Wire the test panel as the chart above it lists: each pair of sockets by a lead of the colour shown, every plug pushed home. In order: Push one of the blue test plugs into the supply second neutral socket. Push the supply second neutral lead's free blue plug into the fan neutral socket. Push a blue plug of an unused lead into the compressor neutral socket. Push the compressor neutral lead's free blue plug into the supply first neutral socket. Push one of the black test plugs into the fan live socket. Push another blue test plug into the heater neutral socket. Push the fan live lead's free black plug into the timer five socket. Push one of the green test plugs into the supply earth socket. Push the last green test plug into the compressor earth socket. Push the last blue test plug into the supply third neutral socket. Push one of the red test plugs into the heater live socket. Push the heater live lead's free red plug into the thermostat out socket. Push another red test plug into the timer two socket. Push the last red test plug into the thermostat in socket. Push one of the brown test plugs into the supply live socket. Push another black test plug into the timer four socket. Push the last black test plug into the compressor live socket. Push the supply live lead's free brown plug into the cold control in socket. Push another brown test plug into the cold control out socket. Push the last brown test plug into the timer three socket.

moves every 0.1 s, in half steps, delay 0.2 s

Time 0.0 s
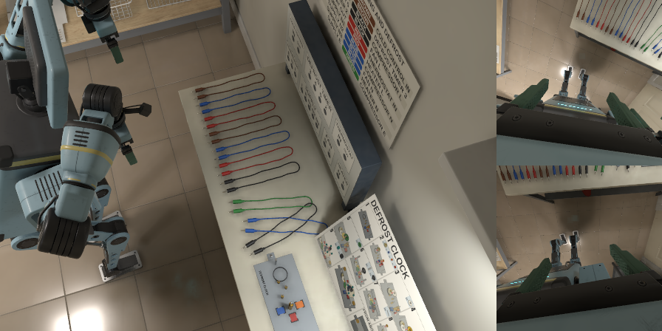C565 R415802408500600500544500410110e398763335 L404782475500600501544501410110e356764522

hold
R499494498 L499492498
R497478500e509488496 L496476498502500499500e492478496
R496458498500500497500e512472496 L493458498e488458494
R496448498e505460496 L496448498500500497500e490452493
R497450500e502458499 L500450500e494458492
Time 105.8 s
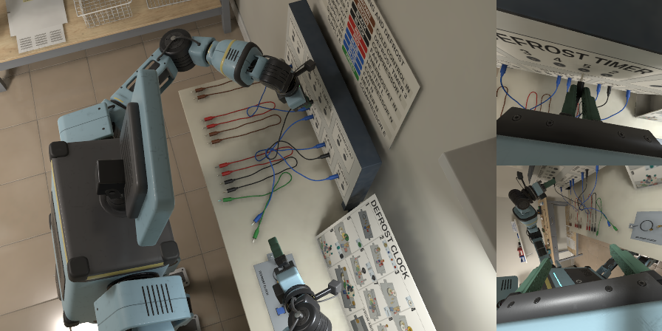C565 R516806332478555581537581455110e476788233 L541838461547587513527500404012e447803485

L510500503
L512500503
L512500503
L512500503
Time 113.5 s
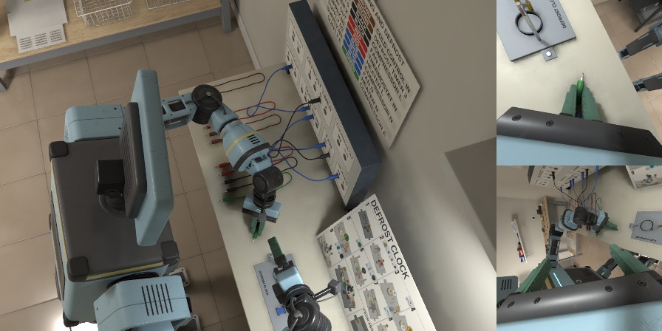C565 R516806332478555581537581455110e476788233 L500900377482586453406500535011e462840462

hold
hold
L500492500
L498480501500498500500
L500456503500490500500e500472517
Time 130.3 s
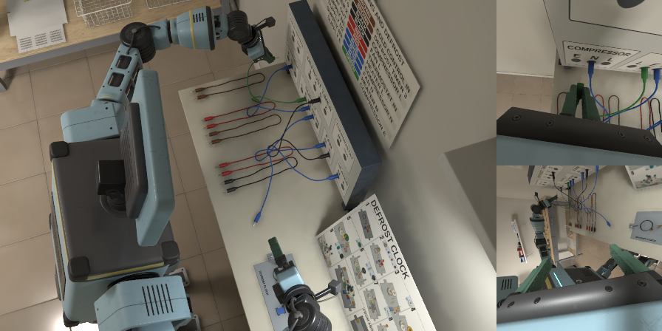C565 R516806332478555581537581455110e476788233 L517867523547588510522499402011e417816500

L511520502
L504508499
hold
L500500500
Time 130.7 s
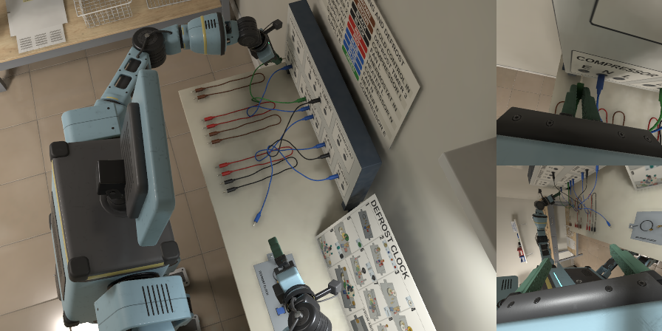C565 R516805332478555581537581455110e476788233 L521873525547587513527500404011e421818499

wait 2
L502500499500500497500
L504502499501500494500e494494502
L504502502502500493500
L505500504502500493500
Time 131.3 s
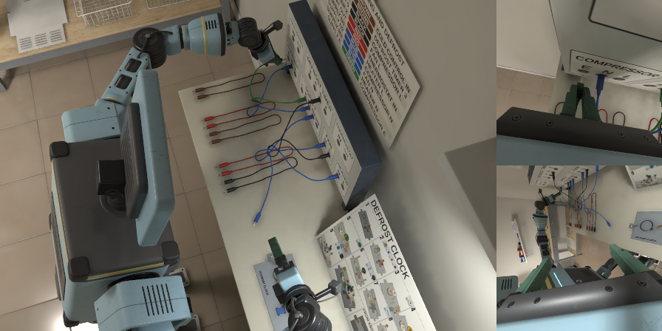C565 R516806332478555581537581455110e476788233 L521873525548587513527500404011e420818499

L507502502
L511502502
L512500503
L511500502
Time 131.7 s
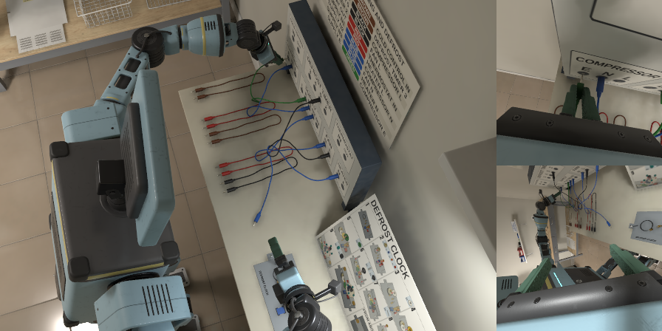C565 R516805332478555581537581455110e476788233 L522874526551585514527500404011e421818499

L515500504
L516502505
L512502503
L512502503
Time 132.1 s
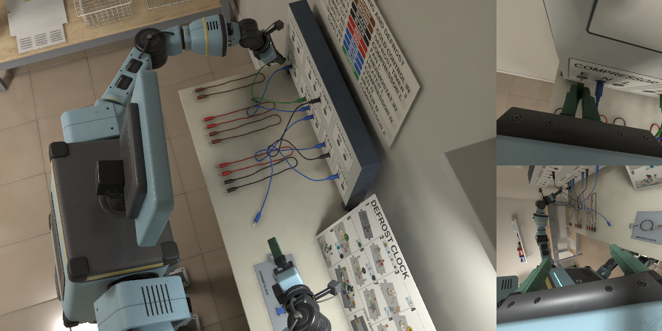C565 R516805332478555581537581455110e476788233 L525873526551585514527500404011e423818498

L515502504
L518504504
L518504504
L519504506
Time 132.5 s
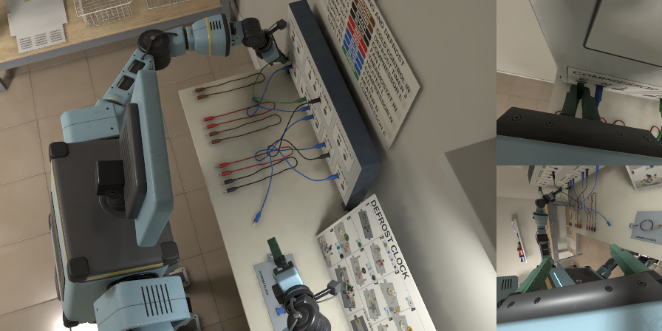C565 R516805332478555581537581455110e476788233 L526873527551585514527500404011e426818497

L525504506
L528504507502500496500
L506504501500500497500
hold
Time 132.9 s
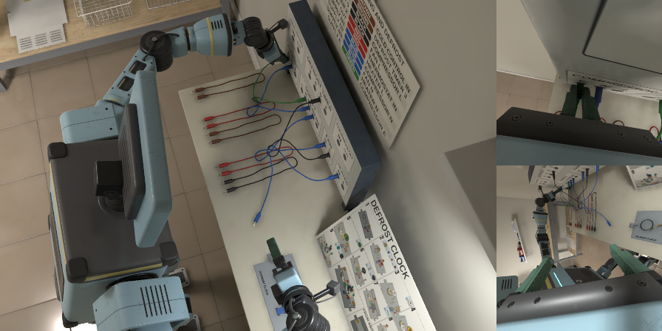C565 R515805332478555581537581455110e476788233 L527873527549586514527500404011e428819497

hold
L508504501
L508504501
hold
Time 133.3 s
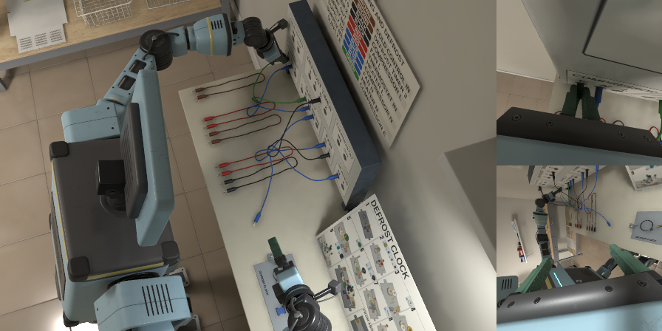C565 R516805332478555581537581455110e476788233 L527873527550586514528500404011e426819497

L507504500502500496500
L504504499
L502502499
hold
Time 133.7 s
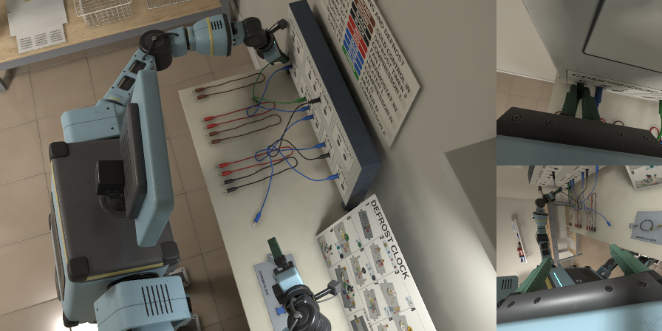C565 R516805332478555581537581455110e476788233 L527873527551585515528500404011e425819498

hold
hold
L502502499500502500512
hold
L502502499500500500500
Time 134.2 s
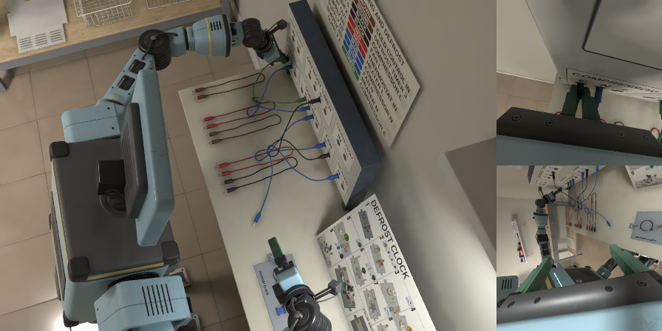C565 R516805332478555581537581455110e476788233 L527873527551585515528500404011e425819498

hold
L494496499
L486490498
L476484491500502500500
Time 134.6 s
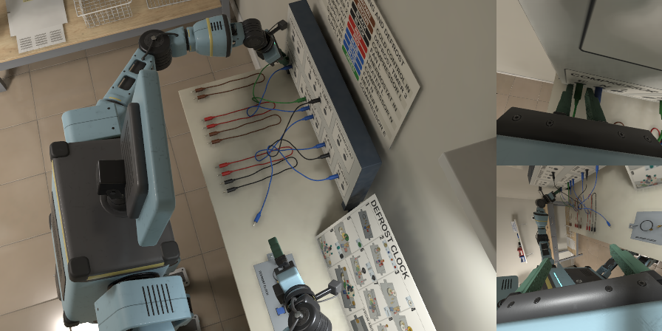C565 R516805332478555581537581455110e476788233 L527873527551585515527500404023e425819498

L462476479500504500500
L454476459500510500500
L459486436500520500500
L468500414500530500500
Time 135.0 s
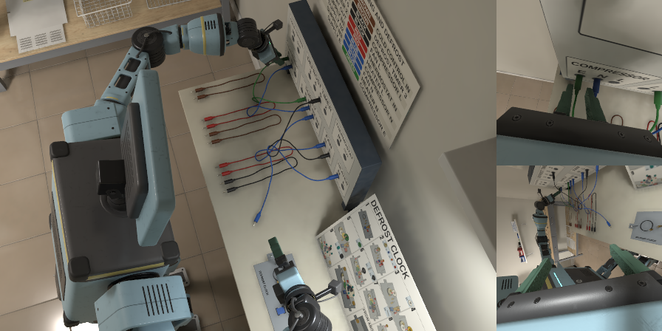C565 R516805332478555581537581455110e476788233 L520869523552585514525500403023e415817501

L473508400500534500500
L474510395499536498500e469496506
L472510393499538498500e475494504
L472510393500538500500
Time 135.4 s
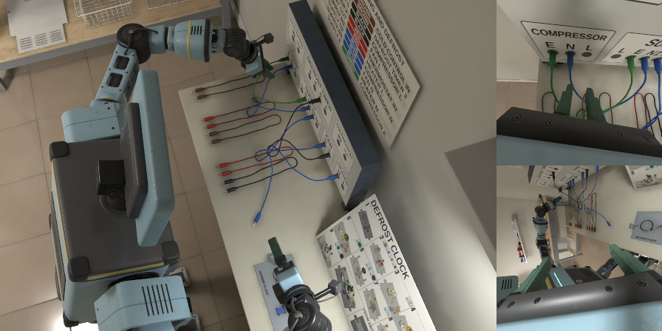C565 R516806332478555581537581455110e476788233 L513869503554584502503500400023e406816503

L474512395500536500500
L475518394500534500500
L476518395499532498500
L476522395499530498500
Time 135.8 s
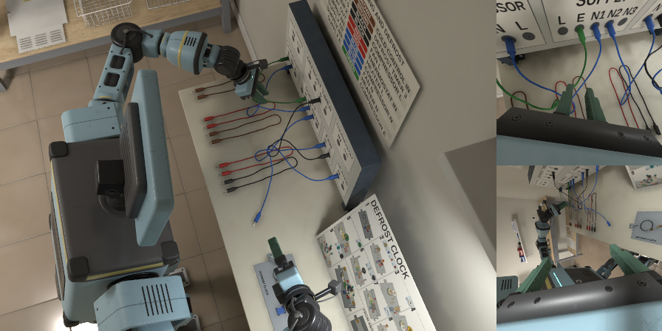C565 R516806332478555581537581455110e476788233 L508872479553584487475500403023e404817503

L479524396500530500500
L479526396500530500500e529508496
L479524396498530501500e534508495
L479522396497534500500e540514490
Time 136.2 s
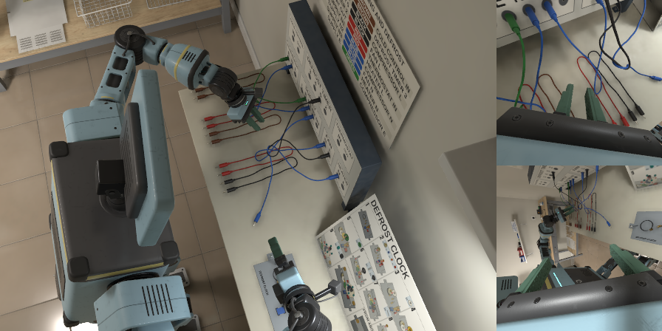C565 R516805332478555581537581455110e476788233 L503877456549584475453501412023e408819502

L484522395499540498500e549516486
L491524394499546498500
L495524394500552500500
L498522394500556500500
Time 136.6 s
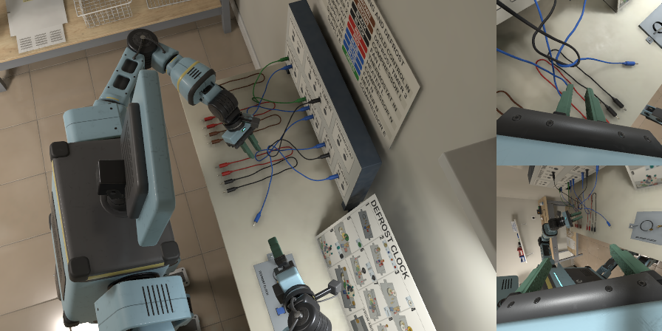C565 R516805332478555581537581455110e476788233 L499882433540583461430500428023e419823499

L500520393497558500500
L499520396497556500500e583520450
L500520403499554498500
L499516418499546498500
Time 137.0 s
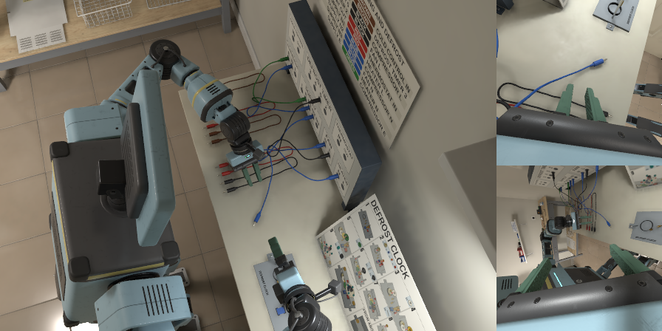C565 R516805332478555581537581455110e476788233 L499887406518582446405500468023e437828490

L498512441498532501500
L500506470500518500500
L500502490
hold
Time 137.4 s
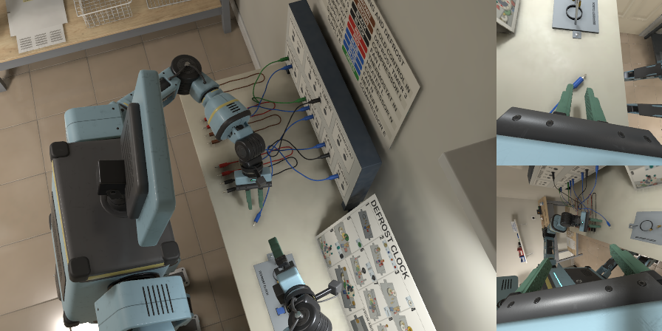C565 R516806332478555581537581455110e476788233 L500890393503582443400500493023e448832481

L500500500
hold
hold
L502514496500500500511
L504530492
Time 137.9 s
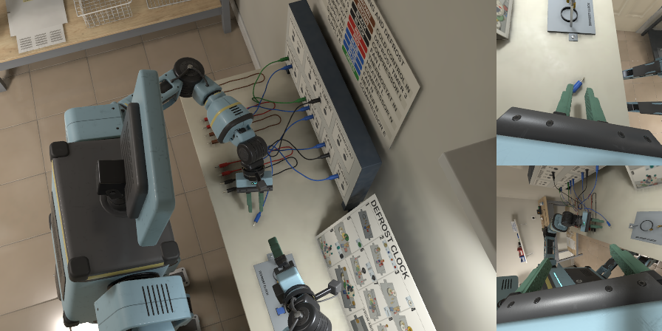C565 R516806332478555581537581455110e476788233 L500890393503582443400500495023e448832481

L504538492
L504538492
L502530496e504510492
L502520499e502504496
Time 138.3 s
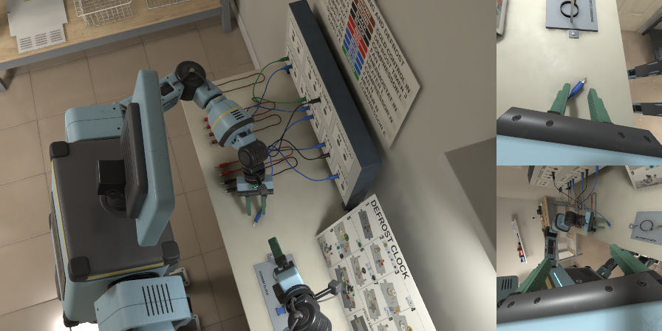C565 R516806332478555581537581455110e476788233 L500896391503582443400500495034e449836479

L500510500e500502497
L500506500
hold
hold
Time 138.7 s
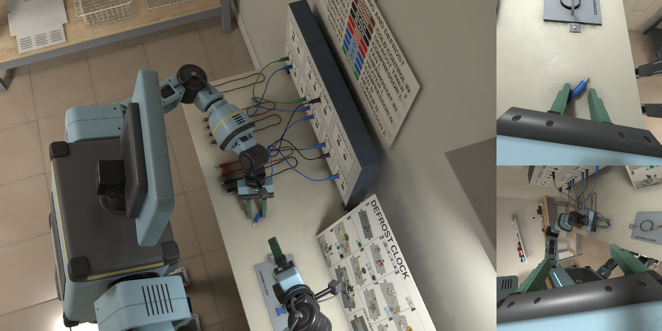C565 R516805332478555581537581455110e476788233 L501900391503582443400500495034e450836478

L500502500500500500466
hold
hold
hold
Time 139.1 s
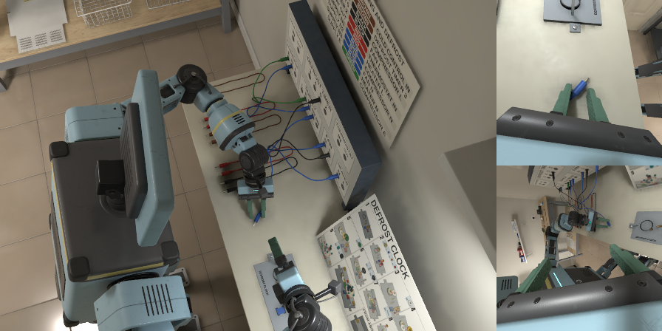C565 R516806332478555581537581455110e476788233 L501900391503582442400500495015e450837478

hold
hold
hold
hold
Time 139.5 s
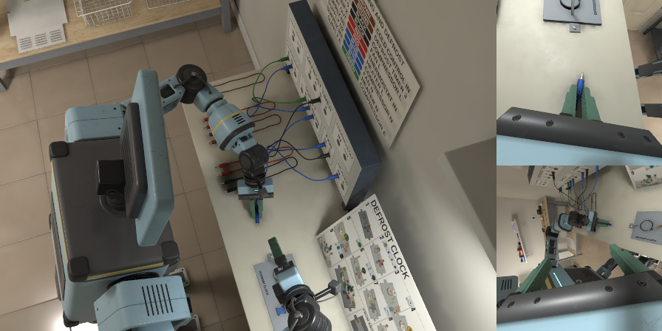C565 R516806332478555581537581455110e476788233 L500900391503582443400500495011e450837478

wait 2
L502500499
L500492500
L500478503500498500500
L498458511500490500500
L496442525500480500500
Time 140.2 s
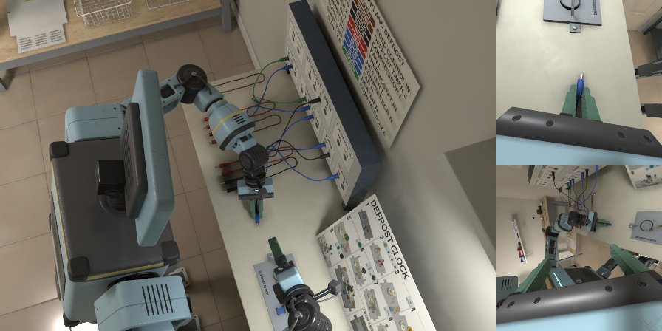C565 R516806332478555581537581455110e476788233 L500899391503582443400500495011e449836479

L494434545500466500500
L491428562500454500500
L490426573498446501500e433450558
L489428576498444501500
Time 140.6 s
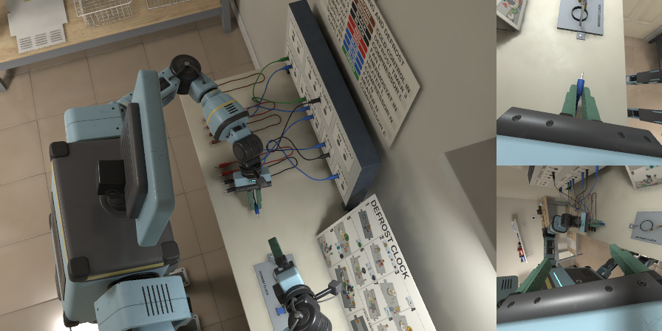C565 R516805332478555581537581455110e476788233 L499886398515582445403500474011e441828488

L489430576500442500500
L493432578500440500500
L506448585498438501500
L520464593498434501500
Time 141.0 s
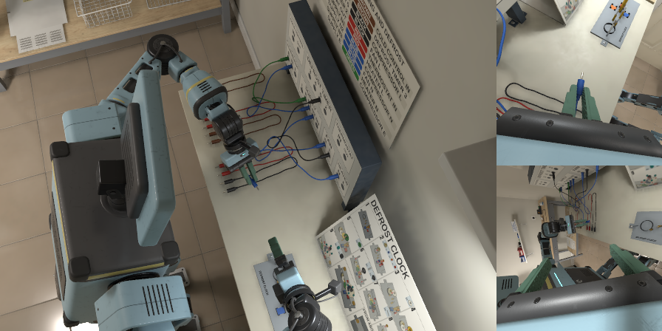C565 R516805332478555581537581455110e476788233 L497869415537582456423501436011e425819498

L532482599501430502500
L541490604500426500500e482490506
L542496606500426500500e494492502
L545500604500428500500e508498497
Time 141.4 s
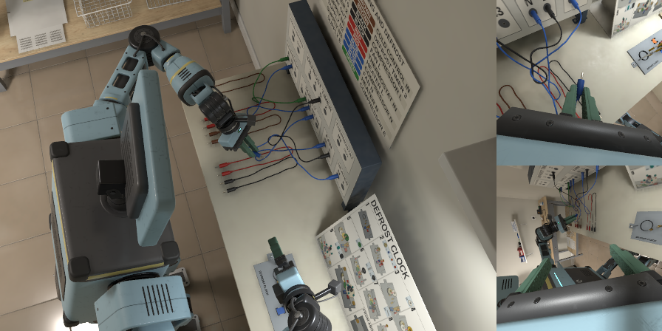C565 R516805332478555581537581455110e476788233 L502863436554582480465500406011e417816501

L555508586500442500500e527504492
L568516564500456500500
L581522534500472500500
L593516508500484500500
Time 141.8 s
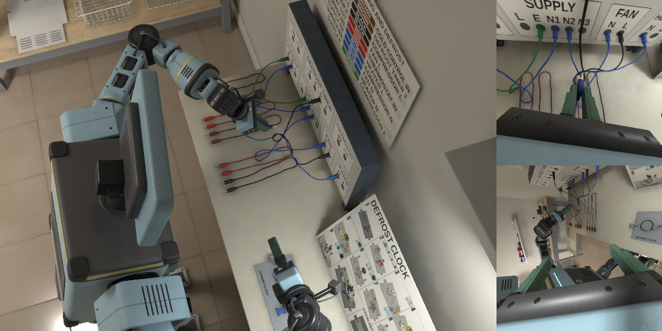C565 R516806332478555581537581455110e476788233 L512864457557582507513500401011e422817499

L589518486500492500500
L581516474500494500500e573506458
L562522479500496500500
L540526487499498498500
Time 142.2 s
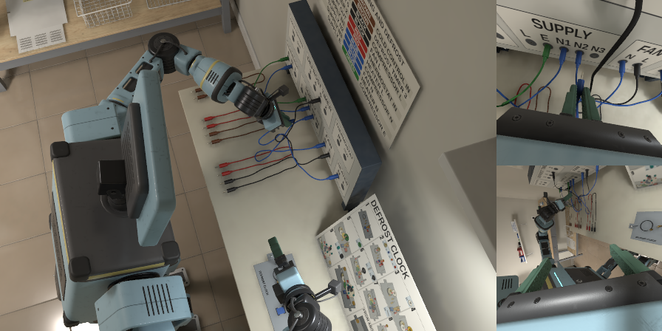C565 R516806332478555581537581455110e476788233 L532867459555582515525500403011e439819491

L522528496
L510518500
L504508499
hold
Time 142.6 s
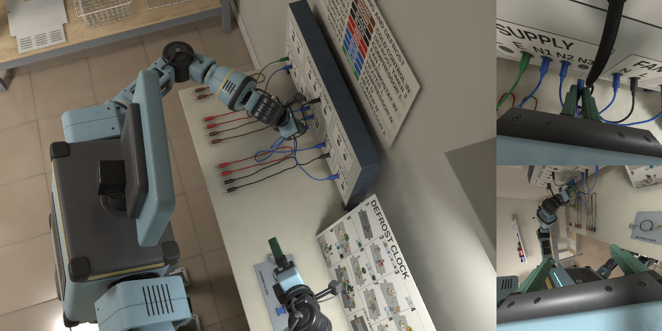C565 R516806332478555581537581455110e476788233 L540873457555582515527500404011e444822488

hold
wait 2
L501502502
L505502504
L508502501
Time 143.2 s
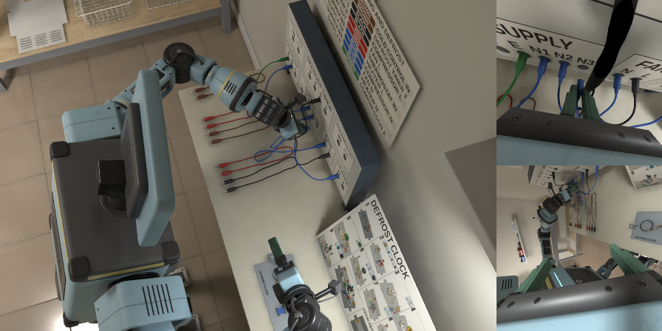C565 R516805332478555581537581455110e476788233 L540873457556582515527500404011e444822488

L508500501
L510500503
L510500503
L511500502
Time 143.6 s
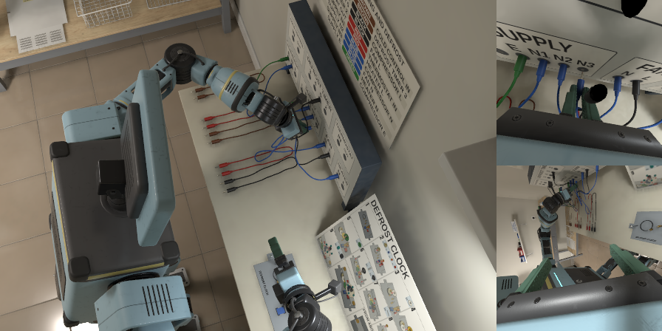C565 R516806332478555581537581455110e476788233 L542873457555582515527500404011e445822487

L512500503
L518500504
L517502502
L514500502
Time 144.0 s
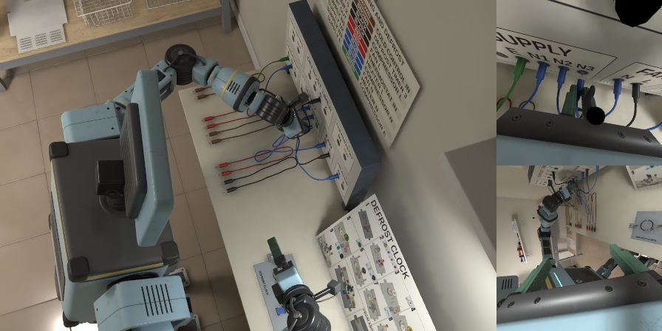C565 R516805332478555581537581455110e476788233 L543873458555582515527500404011e446822486

L515500504
L520502503
L524502505
L526502505
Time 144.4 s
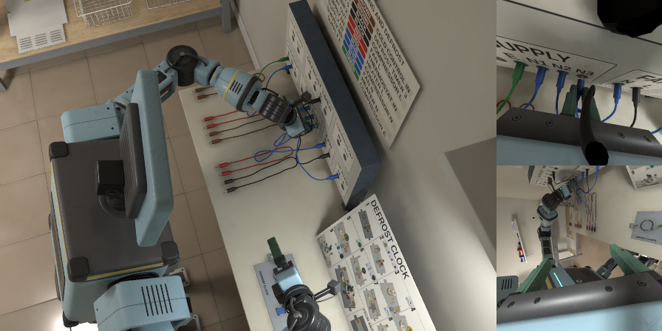C565 R516805332478555581537581455110e476788233 L544873458554583515527500404012e447822485

L529502506
L530504507
L504504502500500500500
L506504501500500497500
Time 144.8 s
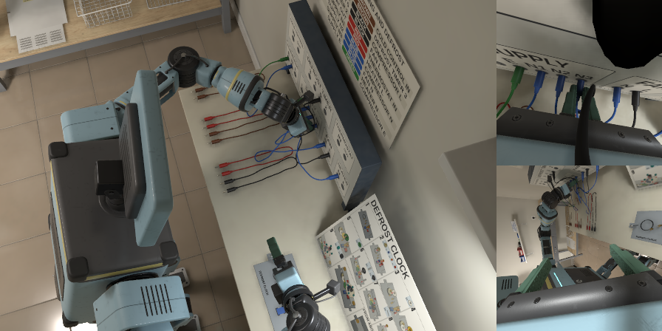C565 R516805332478555581537581455110e476788233 L546873459554583515527500404012e449822484

L504504499
hold
hold
hold
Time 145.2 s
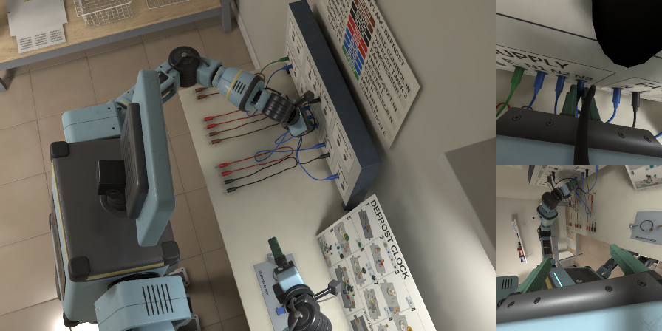C565 R516805332478555581537581455110e476788233 L546873459555582516528500404011e448822484

L504504499500502497500
L502504499
L499504498
hold
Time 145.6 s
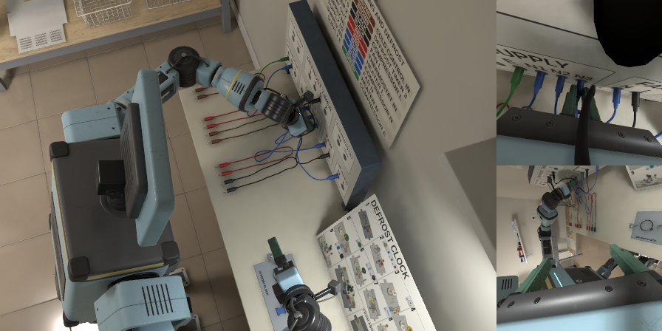C565 R516805332478555581537581455110e476788233 L546873459556582516527500404011e448822485

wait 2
L500504497501500502512
hold
L500502500
hold
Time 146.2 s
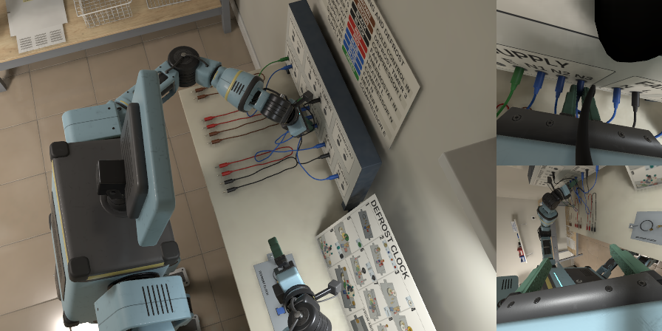C565 R516806332478555581537581455110e476788233 L546873458556582516527500404023e448823484

L494496499
L484490495
L468482494500504500500
L449474496500508500500
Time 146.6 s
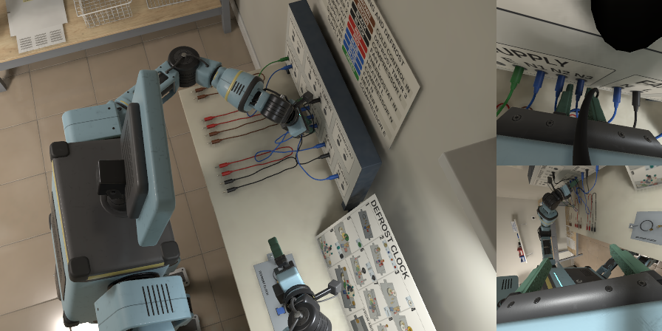C565 R516805332478555581537581455110e476788233 L545873458555582516527500404023e447822485

L431476504498520501500
L419488518500536503500e411486554
L414502525501550502500e400486553
L419508518501560502500e404490542
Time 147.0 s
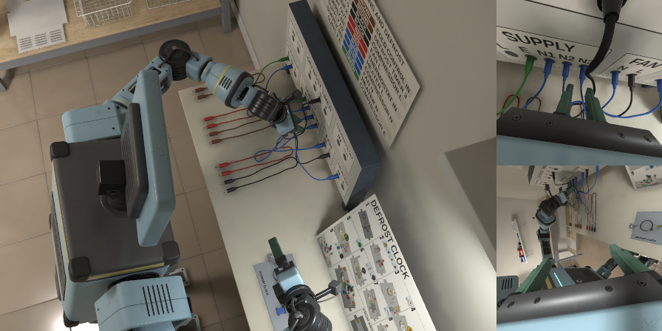C565 R516806332478555581537581455110e476788233 L533868458557582509516500401023e433820494

L432514506501566504500e422494529
L446516491500570503500
L452522483501574504500
L456522481502574503500
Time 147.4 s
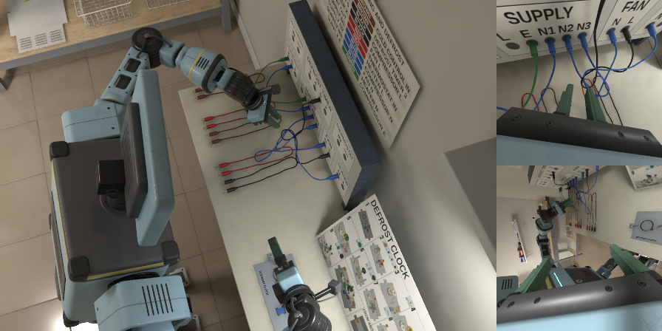C565 R516805332478555581537581455110e476788232 L516870460553583484470500405023e416818501

L456518481503574500500
L453520480503576500500
L450520480504578502500
L450520480504580502500e521508494
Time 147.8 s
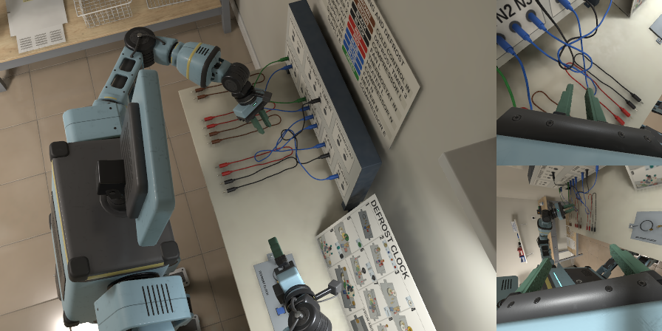C565 R516806332478555581537581455110e476788233 L506874456535584459424500435023e414821501

L450522480503580500500e527504492
L450522480503578500500
L452520479504578499500
L454524475504578499500
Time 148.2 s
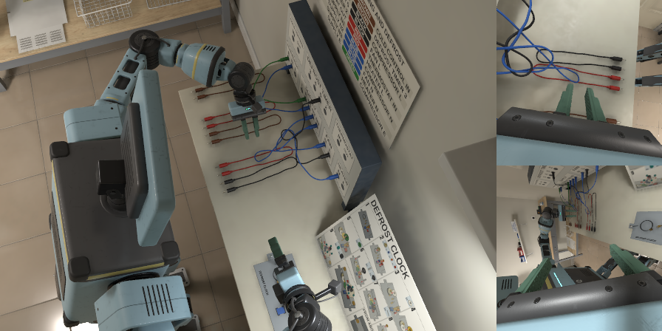C565 R516805332478555581537581455110e476788233 L495879452506585448401500490023e419822499

L457526472504576499500
L458526471504576499500e544508482
L458526471503576498500e543506480
L461524472502576499500e540508480
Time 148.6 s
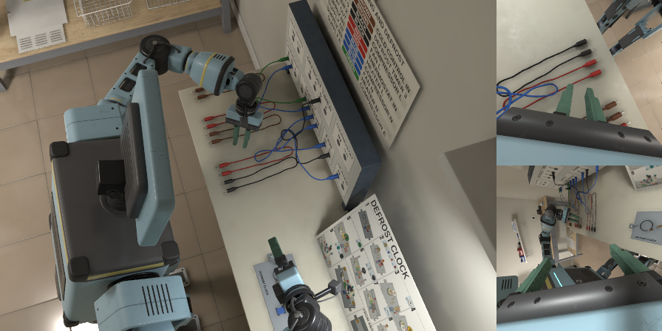C565 R516806332478555581537581455110e476788233 L485884446477587456412500547023e428825496

L466522475502566499500e534508479
L474518482502550499500
L484510489500530497500
L491508494500512500500
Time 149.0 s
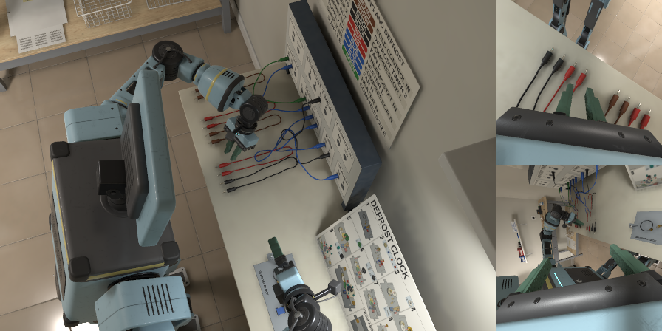C565 R516805332478555581537581455110e476788233 L477889440459587475448500585023e435827492

hold
L502500499500500500500
hold
hold
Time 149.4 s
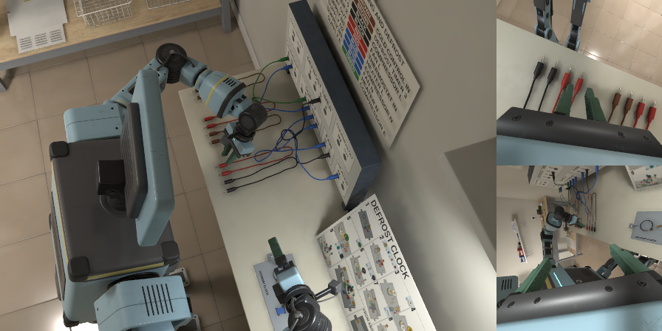C565 R516806332478555581537581455110e476788233 L475890439457588479456500590023e436827491

hold
L484508495500500500496
L466516485
L458522481
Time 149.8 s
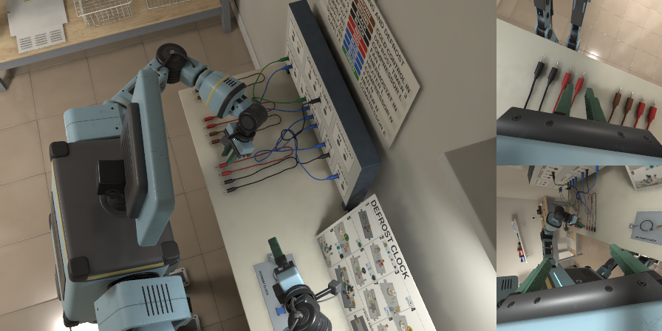C565 R516806332478555581537581455110e476788233 L474891438457588479456500590023e435828492

L458522481
L462524483
L473524488
L486522495
